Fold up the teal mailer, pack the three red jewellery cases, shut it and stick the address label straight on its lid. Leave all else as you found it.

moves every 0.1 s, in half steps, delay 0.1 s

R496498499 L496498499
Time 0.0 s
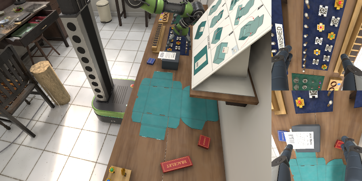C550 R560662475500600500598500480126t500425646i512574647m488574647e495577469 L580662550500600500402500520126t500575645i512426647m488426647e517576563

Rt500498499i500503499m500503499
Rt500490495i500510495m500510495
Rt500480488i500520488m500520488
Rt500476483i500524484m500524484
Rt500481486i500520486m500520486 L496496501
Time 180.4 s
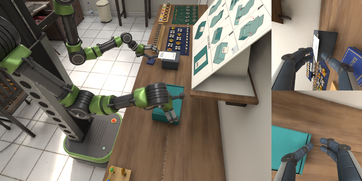C550 R533670349536592486502485401017t500482645i512516647m488516646e432643353 L525678481595517473484599504022t500520645i512481646m488481646e394655463

L523500493
hold
hold
hold
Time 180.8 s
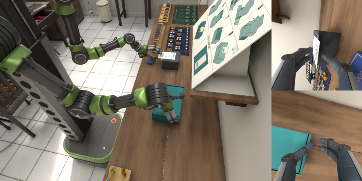C550 R533670349536592486502484401017t500482645i512516647m488516646e432643353 L529679479595517473483599504022t500520645i512481646m488481646e398656465

hold
Lt500495500i500505500m500505500
hold
Lt500495500i500505500m500505500
Lt500495500i500505500m500505500
Lt500495500i500505500m500505500
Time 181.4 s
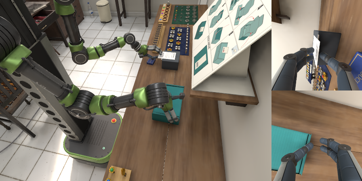C550 R533670349536592486502485401017t500482645i512516647m488516646e432643353 L529679479595517473483599504013t500516645i512486647m488485647e398656465

Lt500495500i500505500m500505500
Lt500495500i500505500m500505500
Lt500495500i500505500m500505500
Lt500495500i500505500m500505500
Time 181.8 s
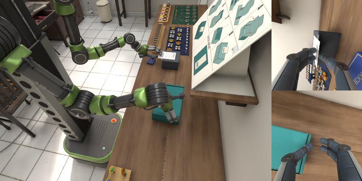C550 R533670349536592486502485401017t500482645i512516647m488516646e432643353 L529679479595517473483599504002t500510646i512491647m488491647e398656465

Lt500495497i500504498m500504498
Lt500488493i500510495m500509495
Lt500481489i500515492m500515492
Lt500481489i500515492
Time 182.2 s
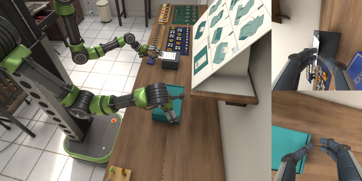C550 R533670349536592486502485401017t500482645i512516647m488516646e432643353 L530679479595517473483599504000t500507645i512494647m488493646e398656465

Lt500482490i500515492m500515493
hold
hold
L492498501500500494500
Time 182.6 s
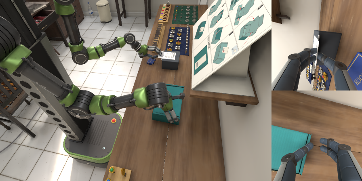C550 R533670349536592486502485401017t500482645i512516647m488516646e432643353 L530679479595517473484599504000t500506644i512494646m488494646e398656465

L486496502498500488500
L478486505497500484500
R498498501 L469474508494500483500
L465460509496500487500
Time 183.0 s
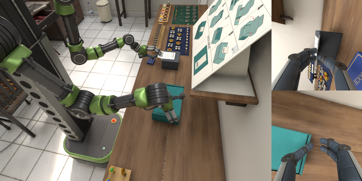C550 R533670349536592486502485401017t500482645i512516647m488516646e432643353 L528678480596511473489599503000t500506644i512494646m488494646e396656464

L472452503497502490500
L491432473498514494500
L516416438499524496500
L535426399499522498500
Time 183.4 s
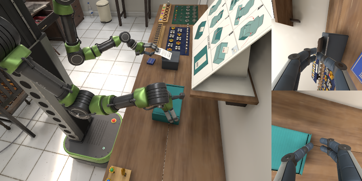C550 R533670349536592486502485401017t500482645i512516647m488516646e432643353 L524669478595506470495600501000t500506644i512494646m488494646e392655462

L547452371500512500500
L550478354500502500500
L552490347500494500500
L551496345499492498500
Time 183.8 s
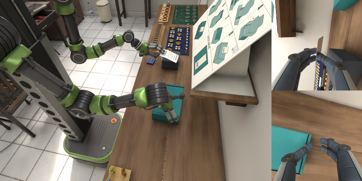C550 R533670349536592486502484401017t500482645i512516647m488516646e432643353 L532661458593506464495600502000t500506644i512494646m488494646e396656467

L552498342499490498500
L546500342499492498500
L537500341499492498500
L512504341499494498500
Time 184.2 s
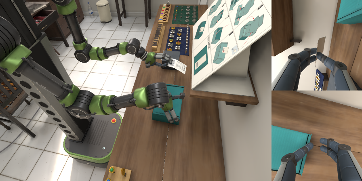C550 R533670349536592486502484401017t500482645i512516647m488516646e432643353 L541662433595505469495600501000t500506644i512494646m488494646e404657470

L483508344499496498500t500484491i500515492m500516492
L453512347499498496500
L434514353
L422516357498500494500
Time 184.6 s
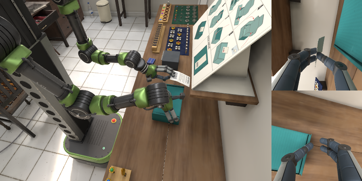C550 R533670349536592486502484401017t500482645i512516647m488516646e432643353 L538663407596504472497600501000t500506644i512494646m488494646e412657468

L420518364498500494500
L430516382
L445510406499502496500
L465506442
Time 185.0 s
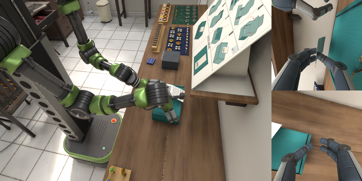C550 R533670349536592486502485401017t500482645i512516647m488516646e432643353 L527666386596501472499600500000t500506644i512494646m488494646e414657465

R498498501
hold
hold
hold
L498508501501500502500
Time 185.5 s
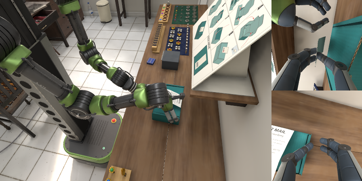C550 R533670349536592486502485401017t500482645i512516647m488516646e432643353 L523667381596500471500600500000t500506644i512494646m488494646e415656463

L496518501501500504500
L495526504503500510500
L495526504504500513500
L495518504504500518500
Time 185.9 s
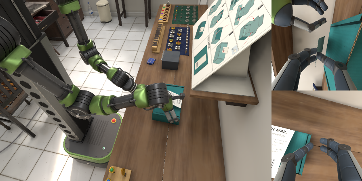C550 R533670349536592486502485401017t500482645i512516647m488516646e432643353 L523669381596502471498600501000t500506644i512494646m488494646e415656463

L494516502506500519500
L496512501505500515500
hold
hold
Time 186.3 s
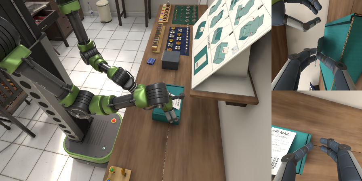C550 R533670349536592486502485401017t500482645i512516647m488516646e432643353 L522671381595512472488599504000t500505644i512494646m488494646e416656461

Lt500485492i500516492m500516491
hold
hold
R507498523
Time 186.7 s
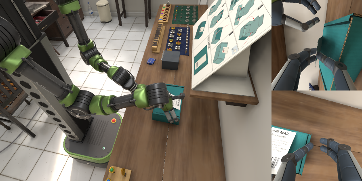C550 R533670349536592486502485401017t500482645i512516647m488516646e432643353 L522672381595514472486599504000t500506644i512494646m488494646e416656461

R520498548
R536498585
R548500611
R551514620
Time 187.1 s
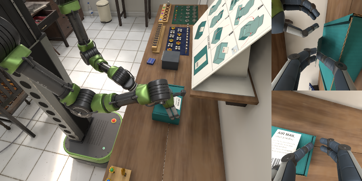C550 R536670355536592486502484401017t500482645i512517647m488516646e434642356 L522672381595514472486599504000t500506644i512494646m488494646e416656461

R546528611
R531534578
R516530543
R503524516
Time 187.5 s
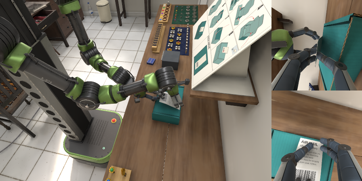C550 R543674373536592486502484401017t500482645i512517647m488516646e439638362 L522672381595514472486599504000t500506644i512494646m488494646e416656461

R499516503
R498510501
R497510499
hold
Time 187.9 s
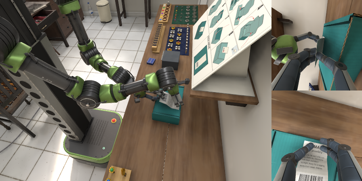C550 R544676375537592486502485401015t500484645i512517647m488516646e439638363 L522672381595514472486599504000t500506644i512494646m488494646e416656461

hold
Rt500497502 Lt500489495i500513494m500512494
Lt500496498i500504498m500504498
Rt500496502m500501500 Lt500501500i500499500m500499500
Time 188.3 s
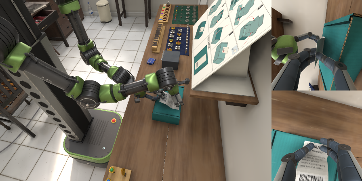C550 R544676375537592487502485401015t500484645i512517647m488516646e439638363 L522672381595515472486599504000t500506644i512494646m488494646e416656461

Lt500502500i500498500m500498500
Lt500504500i500497500m500497500
Rt500495502 Lt500505500i500497500m500496500
Lt500510501i500493500m500493500
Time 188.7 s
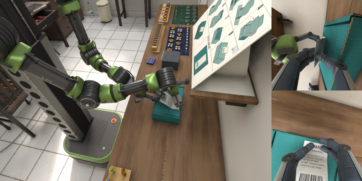C550 R544676375537592487502485401015t500484645i512517647m488517646e439638363 L522672381595514472486599504000t500507644i512491647m488491646e416656461

Lt500512501
Rt500495502 Lt500513502
Rt500495502 Lt500512502
Rt500494502 Lt500512502
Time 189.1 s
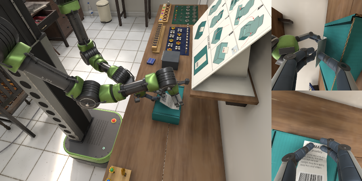C550 R544676375537592487502485401016t500484645i512517647m488517646e439638363 L522671381595514472486599504010t500512644i512485647m488485646e416656461

Lt500512502
Lt500512502
Lt500512502
Rt500494502
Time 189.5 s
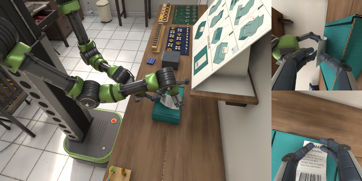C550 R544676375537592487502485401016t500483645i512517647m488517646e439638363 L522670381595515472486599504014t500516644i512484647m488484646e417656461

Lt500512502
Rt500493502 L497512503t500511503
L489512506t500511503
L480512509t500511503
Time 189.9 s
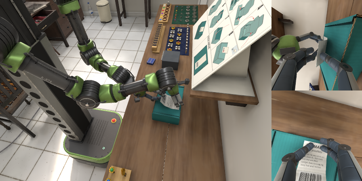C550 R544676375537592487502485401016t500483645i512517647m488517646e439638363 L522670381595515472486599504016t500517645i512484647m488484646e417656461

L473512509
L470510510
L468508510t500506500
L460510513t500503499
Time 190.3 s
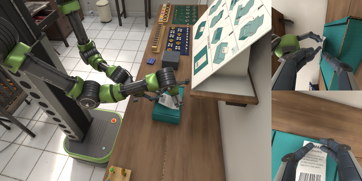C550 R544676375537592487502485401017t500483645i512517647m488517646e439638363 L520671382595514472486599504021t500523648i512484647m488484646e415656463

L449510517500500500500t500503499
L438512518501500502500t500500499
Rt500495501 L444522516504500511500t500498499
L455536510505500523500t500496500
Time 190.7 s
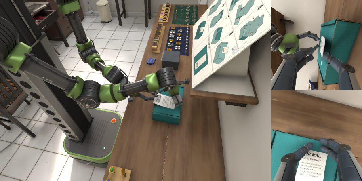C550 R544676375537592487502485401018t500481646i512517647m488517646e439638363 L512673384595515472486599504023t500525646i512484647m488484646e411657468

L473546507508500531500t500495500
Rt500496501 L482550502510500537500t500494499
L492552501512500538500
Rt500497501 L497550499512500536500t500497499
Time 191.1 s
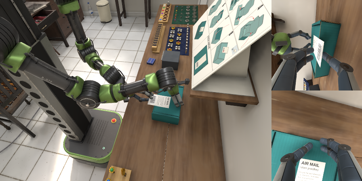C550 R544676375537592487502485401019t500481645i512517647m488517646e439638363 L506680385592530473472596508018t500520646i512484647m488484646e410657468

L511538494509500527500t500498500
L521524493506500517500t500498500
Rt500498502 L521514493
L516508497501500504500t500495498i500506498m500504499
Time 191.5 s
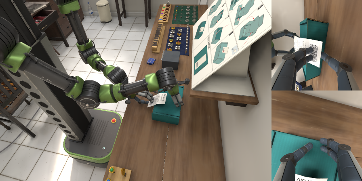C550 R544676375537592487502485401019t500481645i512517647m488517646e439638363 L507686385585545475457589513017t500517645i512482647m488484646e414657464

Lt500491496i500508498m500507498
Rt500498501 Lt500488495i500508498
Lt500486495i500509498m500507498
Lt500484494i500511497m500510497
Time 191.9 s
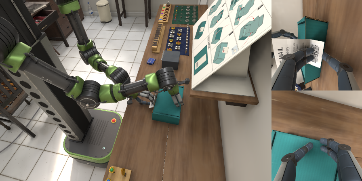C550 R544676375537592487502485401018t500482646i512517647m488517646e439638363 L509687385585547475455588514017t500519646i512484646m488485645e415656462

R491508499 Lt500483493i500512496m500511496
R482508502 Lm500510497
R465508507 Lt500495498i500505499m500505499
R449508512t500498500 L502498499t500501501i500501500m500501500
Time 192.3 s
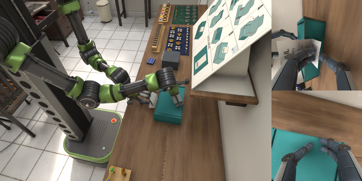C550 R544676375537592487502485401017t500482646i512517647m488517646e439639363 L509687385585547475455588514001t500509641i512490644m488490644e415656462

R438508516 Lt500503503i500499501m500500501
R432508518 Lt500504503i500498501m500498501
R430508518t500497501 Lt500504502i500497501
R430506518 Li500497501m500497501
